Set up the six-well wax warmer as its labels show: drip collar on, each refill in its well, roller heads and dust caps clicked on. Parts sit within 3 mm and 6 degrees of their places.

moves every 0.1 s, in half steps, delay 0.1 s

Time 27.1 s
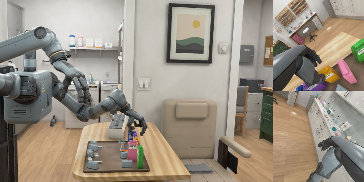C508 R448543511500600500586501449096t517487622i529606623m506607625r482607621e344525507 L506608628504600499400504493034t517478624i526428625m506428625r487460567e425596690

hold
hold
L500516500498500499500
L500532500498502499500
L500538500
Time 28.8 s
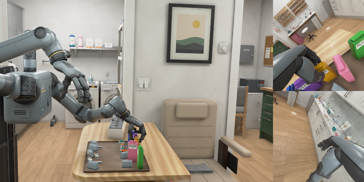C508 R448543511500600500586501449096t517487622i529606623m506607625r482607621e344525507 L506617627505600498400505494021t517473624i525436625m506435625r487460567e423598692

L500496500t501485495i499507497m500505497r500500498
L498478499t503474492i499511496m500508496r500500497
L498452499t503472490i499513495m500511495
L500420500t503474491r500500497
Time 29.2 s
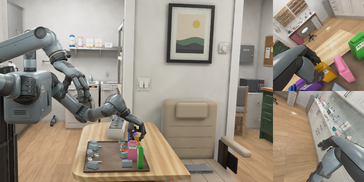C508 R448543511499600500586501449096t517487622i529606623m506607625r482607621e344525507 L506612627505600498400505494018t516471623i525436625m506436624r487460564e424597691

L499396502r500500497
L496382509t504475491r500500497
L494382526r500500497e534456501
L490400558
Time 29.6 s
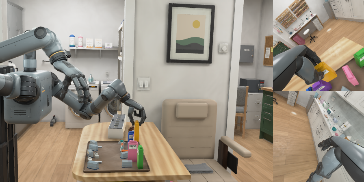C508 R448543510499600500586501449096t517487622i529606623m506607625r482607621e344525507 L506588630505600498400505494018t516471623i525436625m506436624r487460561e431589690

L483426592500502500500r500499497
L478458614
L479482623499502502500
L478500625r500499498
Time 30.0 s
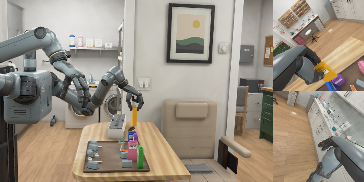C508 R448543511500600500586501449096t517487622i529606623m506607625r482607621e344525507 L501577654505600498400505495018t516471623i525436625m506436624r487459558e427589702

L479508623500502500500
L479510623
L479510623502502501500
L479512623
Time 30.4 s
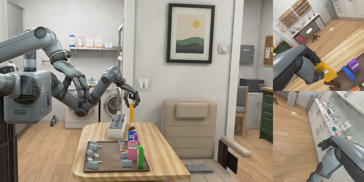C508 R448543511500600500586501449096t517487622i529606623m506607625r482607621e344525507 L497579681505600498400505496018t516471623i525436625m506436624r487458556e414594715

L478512625500502500500
L477512624
L477510622500502500500
L479510623
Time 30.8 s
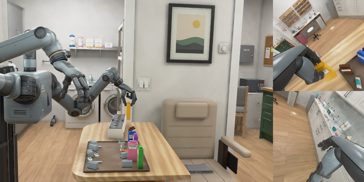C508 R448543511500600500586501449096t517487622i529606623m506607625r482607621e344525507 L492582709505600498400505498018t516471623i525436625m506436624r487458556e401595723

L479510623500502500500
L479512623
L478512625
L478510625500502500500
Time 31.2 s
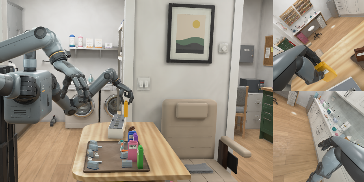C508 R448543511500600500586501449096t517487622i529606623m506607625r482607621e344525507 L487585736505600498400505499018t516471623i525436625m506436624r487458556e393594729

L479510623
L479510623
L477510622502502501500
L477510622
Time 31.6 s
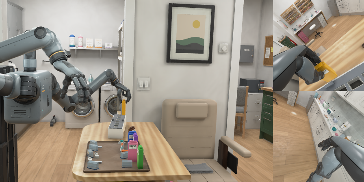C508 R448543511500600500586501449096t517487622i529606623m506607625r482607621e344525507 L482588764504600498400504501018t516471623i525436625m506436624r487458556e391588734

L479510623501500498500
L479512623501500498500
L479512623501502498500
L480516615
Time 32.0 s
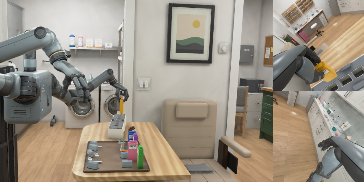C508 R448543511500600500586501449096t517487622i529606623m506607625r482607621e344525507 L478591792505600497400505502018t516471623i525436625m506436624r487458556e394577739

L484520601
L486522572
L491522544
L497514518
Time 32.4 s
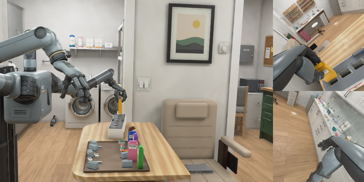C508 R448543511500600500586500449096t517487622i529606623m506607625r482607621e344525507 L475596808504600497400505502018t516471623i525436625m506436624r487458556e400565742

L500502504
Lt505475491r500499500
hold
L500500500
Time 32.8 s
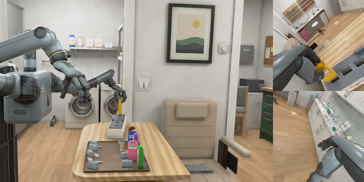C508 R448543511500600500586501449096t517487622i529606623m506607625r482607621e344525507 L475597809504600498400504502018t517471623i525436625m506436624r486457556e401564742

L498508499
L496516500502500501500
L497520501
L497522501
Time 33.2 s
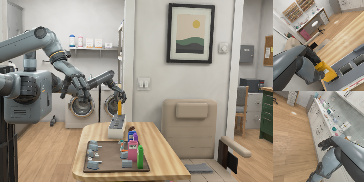C508 R448543511500600500586501449096t517487622i529606623m506607625r482607621e344525507 L474600809504600499400504502018t517471623i525436625m506436624r486457556e400566741

L498528499
L500534500
L500544500
L500550500
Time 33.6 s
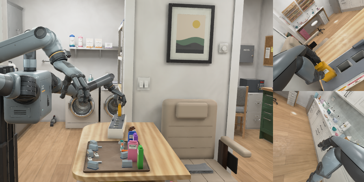C508 R448543511500600500586501449096t517487622i529606623m506607625r482607621e344525507 L474608809504600499400504502018t517471623i525436625m506436624r486457556e400568741

L500544500
L500528500
L501512498
hold
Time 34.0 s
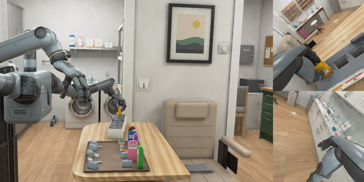C508 R448543511500600500586501449096t517487622i529606623m506607625r482607621e344525507 L474615809504600499400504502018t517471623i525436625m506436624r486457556e400570740

hold
hold
L500504500t502481494i499511497m500508497
Lt501493498i500504499m500503499
Lt500501500i500499500m500499500
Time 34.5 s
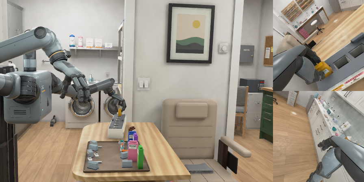C508 R448543511500600500586501449096t517487622i529606623m506607625r482607621e344525507 L474615809504600499400504502019t517471623i525436625m506436624r486457556e400570740

L499498502t500501500i500499500m500499500
L499480502t500502500i500498500m500498500
L500458494t500502500i500498500m500498500
L505446459500510500500t500505500i501494500m500495500r500501502
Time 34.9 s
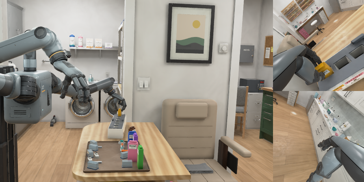C508 R448543511499600500586501449096t517487622i529606623m506607625r482607621e344525507 L474610809504600499400504502024t517474623i525433625m506433624r486457556e399570740

L510450420502520501500t500505500m500495500r500501505
L515468392500526500500r500503507
L516486377498530499500r500502507
L519496372498532499500r500501505
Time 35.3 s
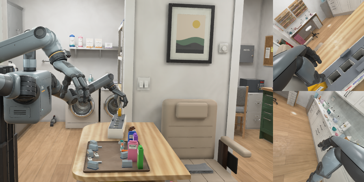C508 R448543511500600500586501449096t517487622i529606623m506607625r482607621e344525507 L477603787504600499402504520033t517478623i526428625m506429624r487460563e392582738

L519500370499532502500r500500503
L517502369499532502500
L517502369498534499500r500500501
L517502369498534499500
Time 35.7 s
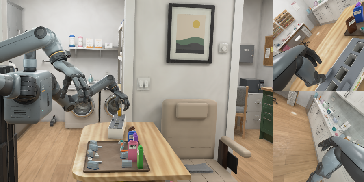C508 R448543511499600500586501449096t517487622i529606623m506607625r482607621e344525507 L481603759504600498410504543034t517479623i526428625m506428624r487460566e390591733

L519502370497532501500
L519504370497532501500
L519502370497532501500
L519502370498532499500
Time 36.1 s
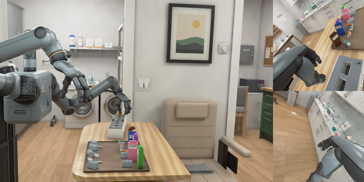C508 R448543511499600500586501449096t517487622i529606623m506607625r482607621e344525507 L485603730502600497423504563034t517479623i526428625m506428624r487460566e392595728

L519502370500532500500
L517502371500532500500
L517500371498532499500
L518500374497532501500
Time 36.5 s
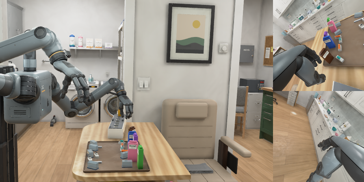C508 R448543511500600500586501449096t517487622i529606623m506607625r482607621e344525507 L489603702502600496440504580034t517479623i526428625m506428624r487460566e399597723

L518502374499530502500
L518502374500530500500
L519502372498532499500
L519500372498532499500
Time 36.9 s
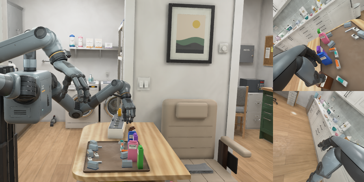C508 R448543511500600500586500449096t517487622i529606623m506607625r482607621e344525507 L493604673500600496462504592034t517479623i526428625m506428624r487460566e410597715

L518500374498530499500e557494443
L518502374498530499500
L517502371500530500500
L519502372500530500500
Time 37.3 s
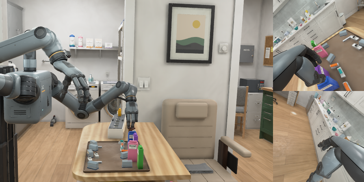C508 R448543511500600500586500449096t517487622i529606623m506607625r482607621e344525507 L497604645499600496484504599034t517479623i526428625m506428624r487460566e423594702

L517504376498530499500
L516508384498530499500
L514512394498526499500
L511516423499518497500
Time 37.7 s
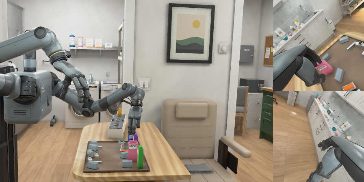C508 R448543511500600500586500449096t517487622i529606623m506607625r482607621e344525507 L500606618498600496507504600034t517479623i526428625m506428624r487460566e434586686

L506520453499510497500
L504514480498504499500
hold
L499498502
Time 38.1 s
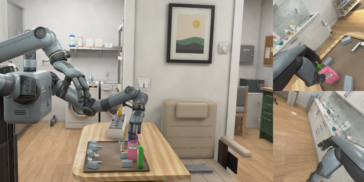C508 R448543511500600500586501449096t517487622i529606623m506607625r482607621e344525507 L501609612498600496512504599034t517479623i526428625m506428624r487460566e436584681

hold
L500502500
L500518500501500498500
L500534500
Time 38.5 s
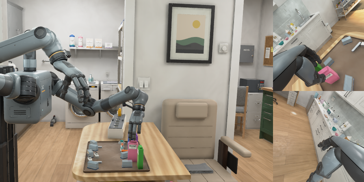C508 R448543511500600500586501449096t517487622i529606623m506607625r482607621e344525507 L501610612499600496512504599034t517479623i526428625m506428624r487460566e436585681

L500538500501500498500
L500536500
L500522500
hold
